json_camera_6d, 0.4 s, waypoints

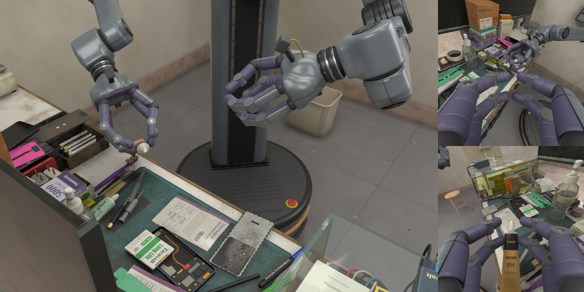R -177 -13 911, 49 83 -27, -86 41 -30, 34, tips 22 -26 175, 22 26 176, -22 22 177, -22 -22 177. L 35 -86 797, -83 29 48, 10 -77 63, 11, tips 22 19 173, 22 -10 171, -22 -11 171, -22 11 171. Camera 693, 0 -78 -62
{"right": {"position": [-0.177, -0.013, 0.911], "rotation": [0.139, -0.380, -0.914, -0.862, 0.409, -0.301], "gripper": 0.034, "thumb": [0.022, -0.026, 0.175], "index": [0.022, 0.026, 0.176], "middle": [-0.022, 0.022, 0.177], "ring": [-0.022, -0.022, 0.177]}, "left": {"position": [0.035, -0.086, 0.797], "rotation": [-0.546, -0.572, -0.612, 0.097, -0.769, 0.632], "gripper": 0.011, "thumb": [0.022, 0.019, 0.173], "index": [0.022, -0.010, 0.171], "middle": [-0.022, -0.011, 0.171], "ring": [-0.022, 0.011, 0.171]}}

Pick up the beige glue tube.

{"right": {"position": [-0.148, -0.012, 0.900], "rotation": [0.236, -0.498, -0.835, -0.693, 0.516, -0.503], "gripper": 0.034, "thumb": [0.022, -0.027, 0.176], "index": [0.022, 0.027, 0.176], "middle": [-0.022, 0.005, 0.171], "ring": [-0.023, -0.005, 0.170]}, "left": {"position": [-0.010, -0.060, 0.813], "rotation": [-0.617, -0.555, -0.557, 0.140, -0.775, 0.617], "gripper": 0.032, "thumb": [0.022, 0.025, 0.176], "index": [0.022, -0.026, 0.176], "middle": [-0.022, -0.026, 0.176], "ring": [-0.022, 0.026, 0.176]}}
